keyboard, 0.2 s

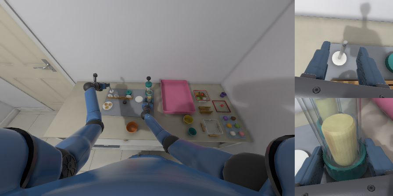R 17 801 554, 15 35 93, 99 -1 -16, 68. L -391 680 644, 13 65 75, 99 0 -17, 46. Base. Camera 834, 0 81 58, 100 0 0

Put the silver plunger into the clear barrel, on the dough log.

R> x10 L> d3 f13 w9
